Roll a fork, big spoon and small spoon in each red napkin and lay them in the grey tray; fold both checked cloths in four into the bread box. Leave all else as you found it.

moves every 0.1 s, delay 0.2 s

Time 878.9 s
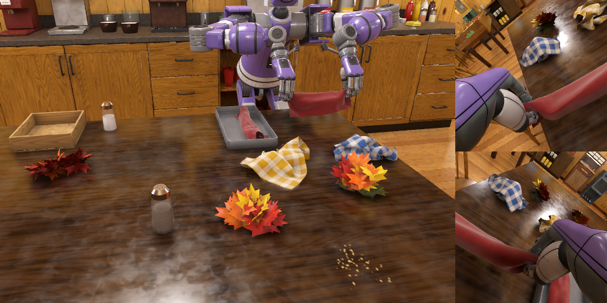C526 R553600564500600500517500401000t516543622i521557626m504555625r488550622e474555604 L612600574501600501483500598000t517454622i520439626m504442624r487446622e668539644

L499499500
hold
hold
hold
hold
hold
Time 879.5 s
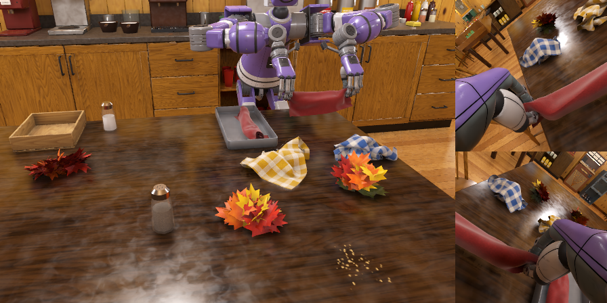C526 R553600564500600500517500401000t516543622i521557626m504555625r488550622e474554604 L612600574500600501482499598000t516454622i520439626m504442624r487446622e667539643

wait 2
B500500499
hold
B501501498
B501501497
L501500500 B501501496
B501500496
B501500495
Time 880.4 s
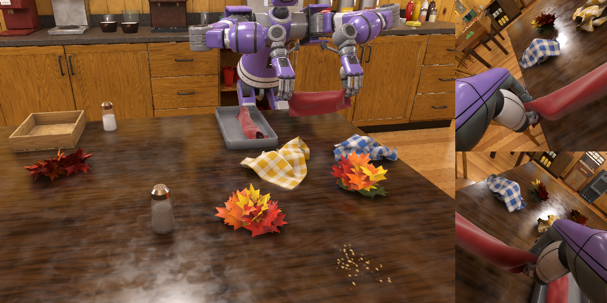C526 R553600564500600500516500401000t516543622i521557626m504555625r488550622e474554604 L612600573500600501483499599000t516454622i520439626m504442624r487446622e667539643

B501501495
B501501494
B501501494
B501501493
B502502493
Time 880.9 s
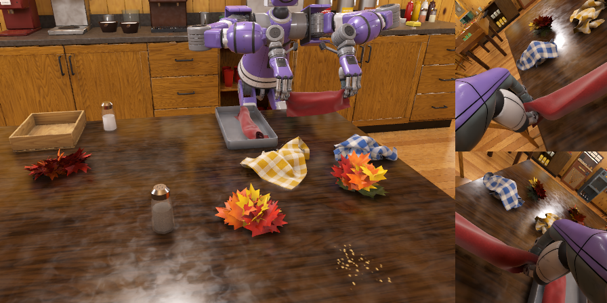C526 R550600563500600500514500401000t516543622i521557626m504555625r488550622e473554605 L610600572500600501485499599000t517454622i520439626m504442624r487446622e667539640

B502502492
B502502492
B501501492
B502501492
B502501491
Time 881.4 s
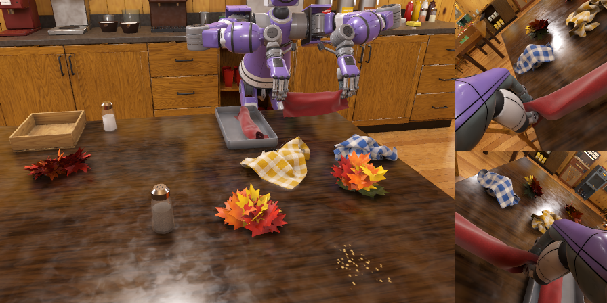C526 R547600563500600500511500401000t516543622i521557626m504555625r488550622e471554607 L607600569501600501488499599000t517454622i520439626m504442624r487446622e666539636

B502502491
B502502491
B502502491
B502502491
B502501491
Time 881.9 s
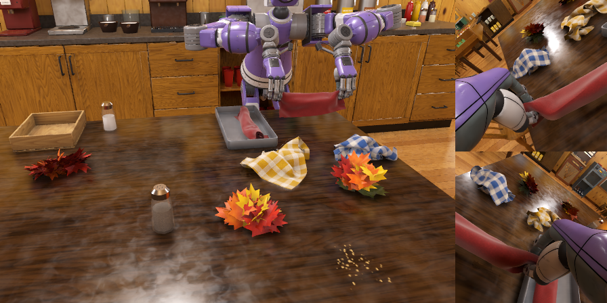C526 R544600562500600500508500400000t516543622i521557626m504555625r488550622e469554609 L603600567501600501491499600000t517454622i520439626m504442624r487446622e665539632

B502501491
B502502491
B502502491
B502502491
B501501492
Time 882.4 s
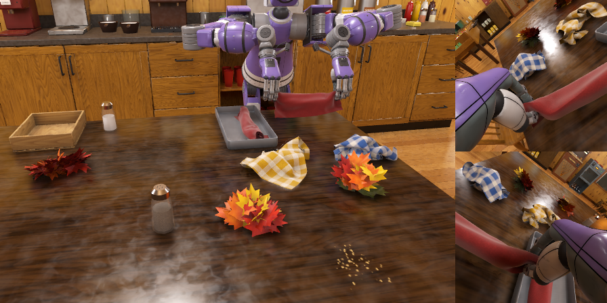C526 R540600562500600500505500400000t516543622i521557626m504555625r488550622e467554611 L600600564501600501494499600000t517454622i520439626m504442624r487446622e663539627

B501501492
B502501492
B502502492
B502502493
B501501493
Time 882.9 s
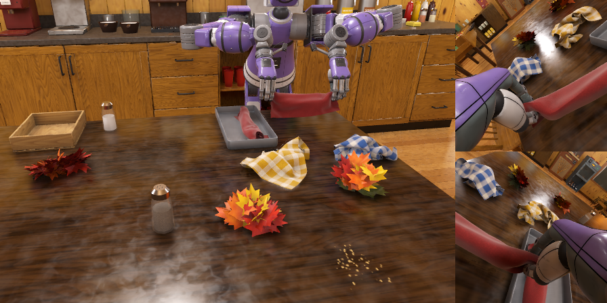C526 R537600562500600500502500400000t516543622i521557626m504555625r488550622e465554613 L597600563501600501497500600000t517454622i520439626m504442624r487446622e662539623

B501501494
B501501495
R500500500 B501501495
B501501495
B501501496
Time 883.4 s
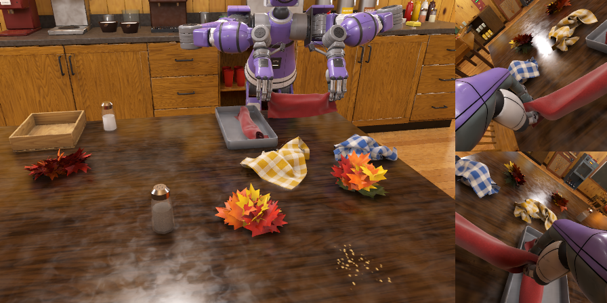C526 R534600561500600500500500400000t516543622i521557626m504555625r488550622e464554614 L594600561501600501500499600000t517454622i520439626m504442624r487446622e661539620

B501500497
B501500497
hold
hold
hold
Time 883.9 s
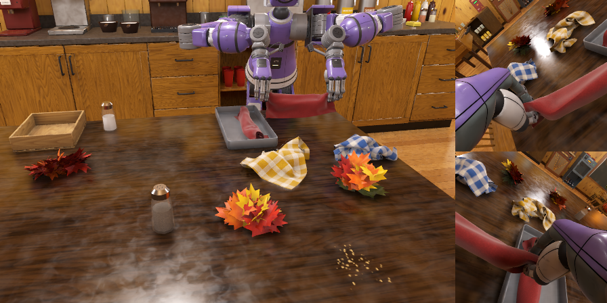C526 R532600561500600500498500400000t516543622i521557626m504555625r488550622e463554615 L592600560501600501501499600000t517454622i520439626m504442624r487446622e660539618

B500500499
hold
B500501498
hold
B501501497
B501500497
